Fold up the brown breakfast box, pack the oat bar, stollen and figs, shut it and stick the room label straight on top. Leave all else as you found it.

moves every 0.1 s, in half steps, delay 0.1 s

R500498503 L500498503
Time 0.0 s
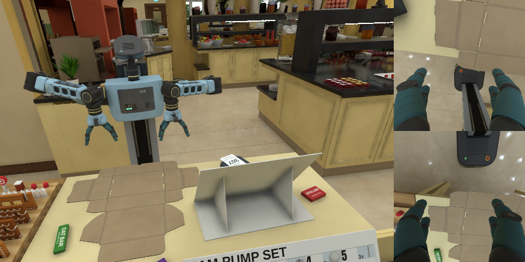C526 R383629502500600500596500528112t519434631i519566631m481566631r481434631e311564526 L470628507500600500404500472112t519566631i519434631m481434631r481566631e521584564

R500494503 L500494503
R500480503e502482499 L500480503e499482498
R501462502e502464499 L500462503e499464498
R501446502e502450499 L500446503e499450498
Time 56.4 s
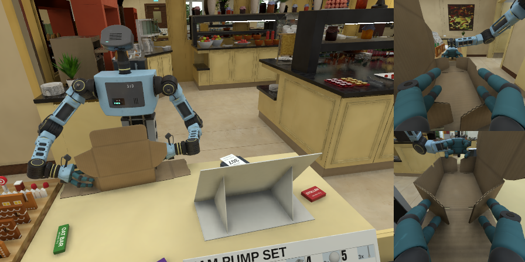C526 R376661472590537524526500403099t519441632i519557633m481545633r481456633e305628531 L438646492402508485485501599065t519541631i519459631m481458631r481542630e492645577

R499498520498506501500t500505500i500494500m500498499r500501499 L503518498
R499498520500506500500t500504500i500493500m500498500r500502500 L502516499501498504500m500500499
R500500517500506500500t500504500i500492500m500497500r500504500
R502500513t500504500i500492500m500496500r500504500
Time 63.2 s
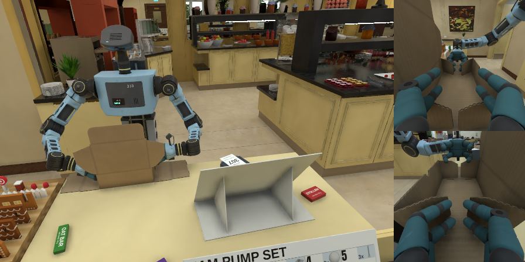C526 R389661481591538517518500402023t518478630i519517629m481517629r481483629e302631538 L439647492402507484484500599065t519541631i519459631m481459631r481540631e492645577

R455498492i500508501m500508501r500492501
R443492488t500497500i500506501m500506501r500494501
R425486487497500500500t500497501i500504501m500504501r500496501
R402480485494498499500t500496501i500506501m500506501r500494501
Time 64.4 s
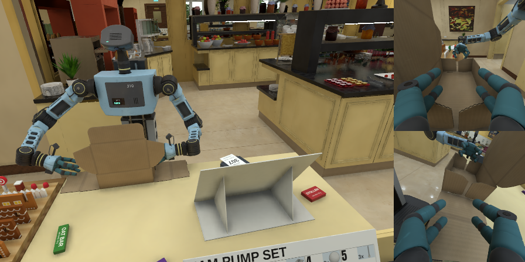C526 R354657482591540510525464410046t518469631i519531631m481531631r481469631e289622549 L439647492402507484484500599065t519541631i519459631m481460631r481540631e492645577

R450500523453488496500
R452502522453488496500 Lr500504501
R453504520453488496500 Lm500496500
R456510521453488496500
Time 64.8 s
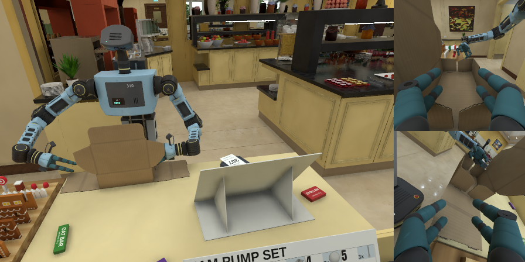C526 R345657485592539505529440426046t518469631i519531631m481531631r481469631e284618556 L439647492402507484484500599065t519541631i519459631m481460631r481541631e492645577

R459518519453488496500 Lr500504500
R462528519453488496500
R467540518454488498500
R470552516454488498500e509520516
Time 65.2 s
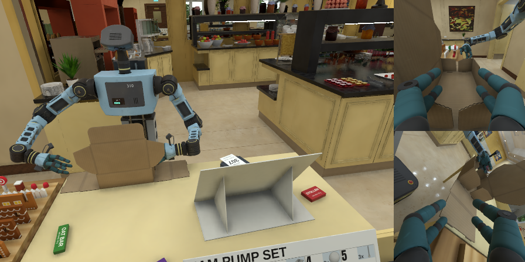C526 R338660489593537500532421448046t518469631i519531631m481531631r481469631e283618561 L439647492402507484484500599065t519541631i519459631m481459631r481541632e492645577

R474562516454488498500e515528511
R476568514453488496500e522534507 Lr500504499
R478572513453488496500 Lm500497500
R479572512453488496500
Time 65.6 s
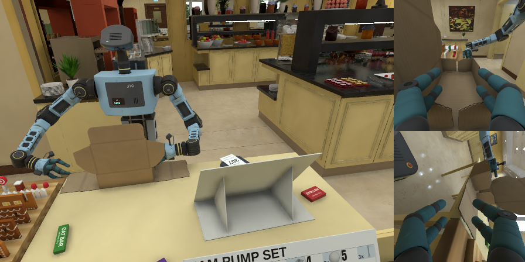C526 R333670491594534497532409474046t518469631i519531631m481531631r481469631e285622564 L439647492402507484484500599065t519541631i519459631m481459631r481541631e492645577

R489572512457490498500
R508568509466492500500
R521556505476494500500
R518534502
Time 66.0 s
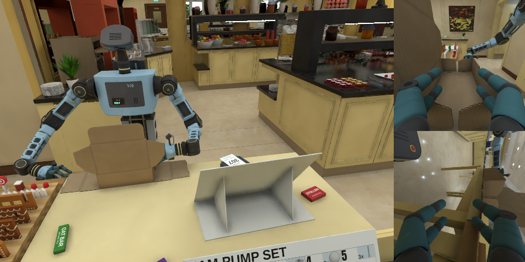C526 R331682493595531494531405498046t518469631i519531631m481531631r481469631e291629563 L439647492402507484484500599065t519541631i519459631m481459631r481541631e492645577

Lm500498499
hold
Lr500503500
hold
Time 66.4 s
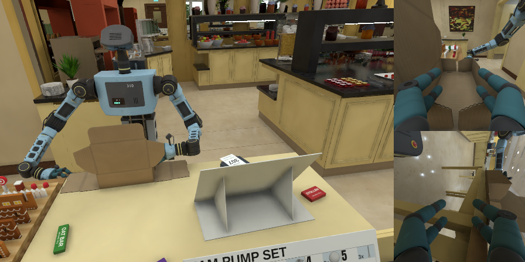C526 R333685493595531494531405502046t518469631i519531631m481531631r481469631e293632563 L439647492402507484484500599065t519541631i519459631m481460630r481541631e492645577

R504498499 Lm500497500
R524492503
R545484505498500501500 Lm500497501
R544462504494498502500
R527440501488496501500e476476524
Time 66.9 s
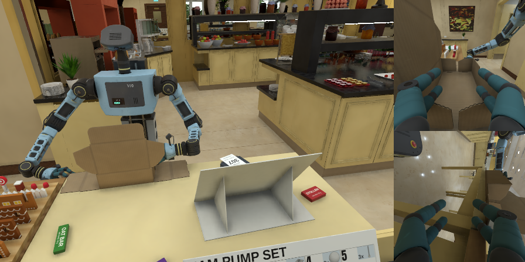C526 R336684494595531494531405502046t518469631i519531631m481531631r481469631e293632564 L439647492402507484484500599065t519541631i519459631m481459631r481541631e492645577

R516424499485494503500
R518418497482490505500
R527418496481488508500
R535420495484486509500
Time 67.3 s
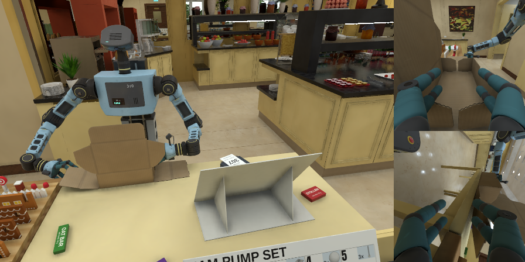C526 R340673494594533494534406510046t518469631i519531631m481531631r481469631e289627568 L439647492402507484484500599065t519541631i519459631m481459631r481541631e492645577

R544426489487486509500
R550432485490484510500
R555440474492486510500
R559446466498486511500
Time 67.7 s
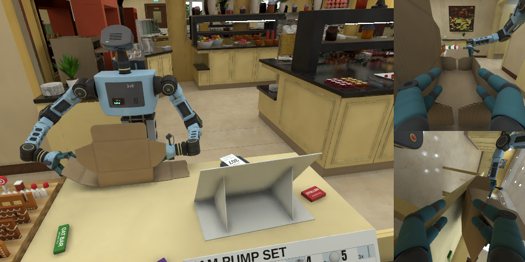C526 R346660493592538499538410521046t518469631i519531631m481531631r481469631e286623567 L439647492402507484484500599065t519541631i519459631m481459631r481541631e492645577

R562452459504488512500
R565456457509492513500 Lm500498499
R569460462516494516500
R574464466521498517500m500502501
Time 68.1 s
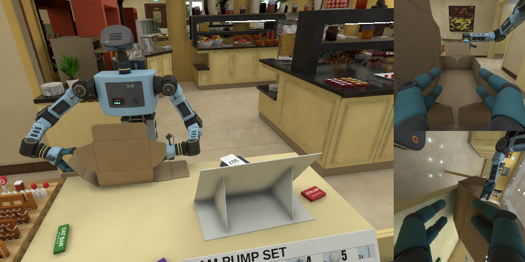C526 R356652487589545506542412523046t518469631i519531631m481530631r481469631e287623557 L439647492402507484484500599065t519541631i519459631m481459631r481541631e492645577

R578468475523500518500m500503501
R581472483521502520500
R585478492513502522500m500502500
R585488499504502527500 Lm500497500
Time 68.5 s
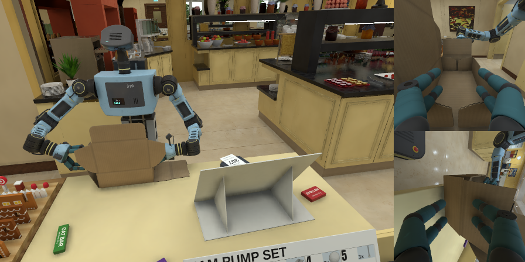C526 R369646482584552513551415513046t518469631i519531631m481532632r481469631e292625544 L439647492402507484484500599065t519541631i519459631m481460631r481541631e492645577

R577500505497502531500
R565510509494500536500e524490454
R549516507491500540500
R538520505492500545500 Lr500503500
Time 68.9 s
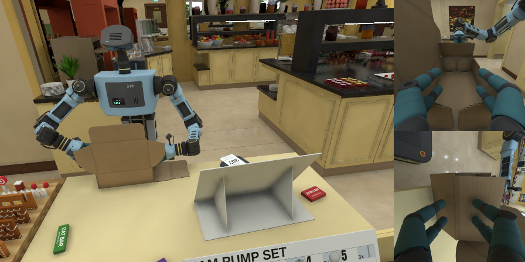C526 R381646483574566513565425511046t518469631i519531631m481531631r481469631e298625536 L439647492402507484484500599065t519541631i519459631m481460631r481541631e492645577

R528518505490500546500 Lm500497500
R521516502492500547500 Lm500497501
R516516501492500547500m500499500
R513516501492500547500
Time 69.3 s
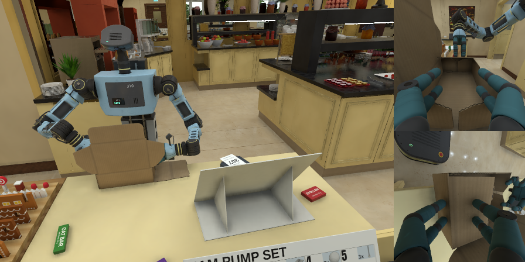C526 R386649484554583510582445515046t518469631i519531631m481532631r481469631e302622528 L439647492402507484484500599065t519541631i519459631m481460631r481541631e492645577

R511520502492500547500 Lm500497500
R511524502492500547500
R510534500492500547500
R510542500492500545500
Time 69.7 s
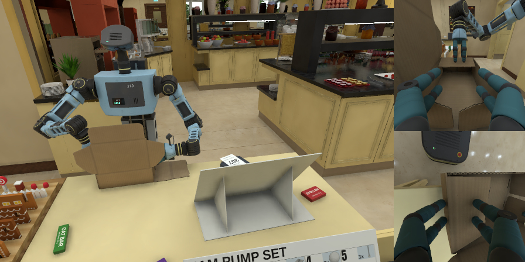C526 R387653484529595505594470517047t518468631i519531631m481531631r481468631e309620520 L439647492402507484484500599065t519541631i519459631m481459632r481541631e492645577

R508554501494500536500
R506560501494500526500
R503546500t501501500m500499500
R500526500r500501500
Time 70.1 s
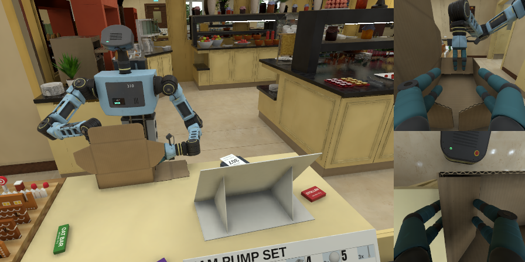C526 R388661484508600502598492518048t518468631i519532631m481532631r481468631e317620516 L439647492402507484484500599065t519541631i519459631m481459632r481541631e492645577

R500510500
Lm500497499
hold
hold
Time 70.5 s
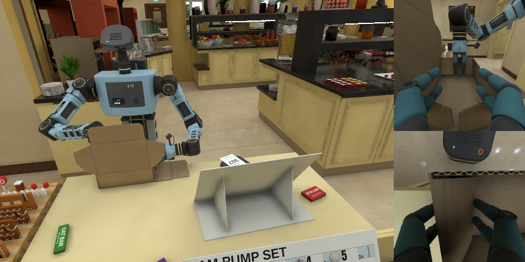C526 R388664484505600501598495518048t519468631i519532631m481532631r481468631e318621516 L439647492402507484484500599065t519541631i519459631m481459631r481541631e492645577

Rm500498500r500501500
R500504500m500499500r500505500
R497508500500500503500
R496514498t499504499i500494499m500494499r500506499
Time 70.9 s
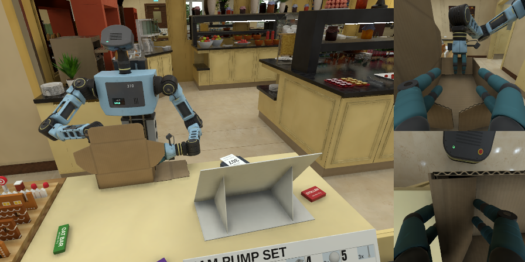C526 R388664484505600500598495518047t519468631i519532631m481532631r481469631e318621516 L439647492402507484484500599065t519541631i519459631m481460631r481541631e492645577

R494516499501500504500t499514497i500480495m500480495r500519495
R493514497t500521494i500468489m500468489r500531489
R493510497t500521492i500469487m500469487r500533486
R497504500500500497500i500481492m500480491
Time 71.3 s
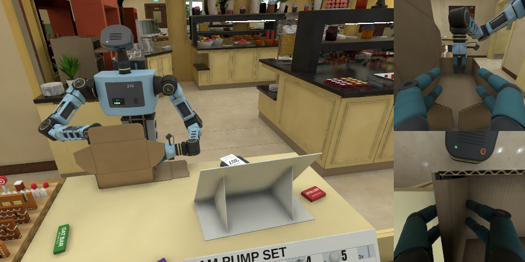C526 R386666483503600500598497518022t519478629i519516627m481516628r481479629e317621516 L439647492402507484484500599065t519541631i519459631m481460631r481541631e492645577

R500502500t500513495i500487495m500487495r500525489 Lm500497500
R500498500t500515496i500488496m500487495r500525488
R497498500500500497500m500486495
R497498500i500486494m500485493
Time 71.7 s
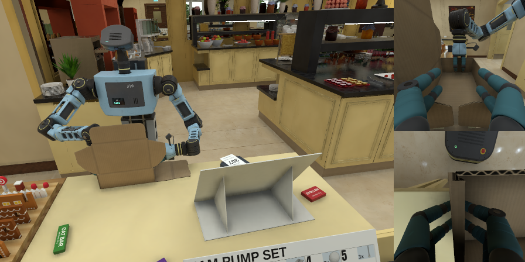C526 R385667483504600500598496517004t518488627i519508625m481508626r481488627e316622517 L439647492402507484484500599065t519541631i519459631m481459631r481541631e492645577

R496498501500500497500i500485493m500483492
R494498499i500484492
R492498499500500497500t500512494 Lr500502500
R492498499 Lm500497501r500502501
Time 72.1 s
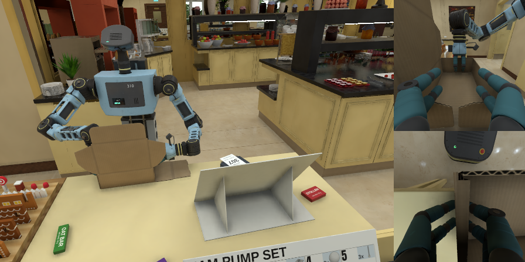C526 R385666483506600501598494517004t518489627i519509627m481509627r481489628e315621518 L439647492402507484484500599065t519541631i519459631m481460631r481541631e492645577

hold
R493498497i500482491m500481490
Lm500497500
hold
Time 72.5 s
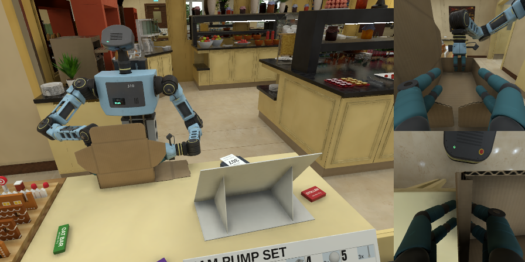C526 R385666483507600501598493517004t518489627i519509627m481510627r481490628e314621518 L439647492402507484484500599065t519541631i519459631m481459632r481540632e492645577

Lr500502499
Lm500497499
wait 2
Rt500506497i500490495m500489495r500512494
Rt500501500i500499500m500499500r500501500 Lr500503499
Rt500498500i500502500m500502500r500498500
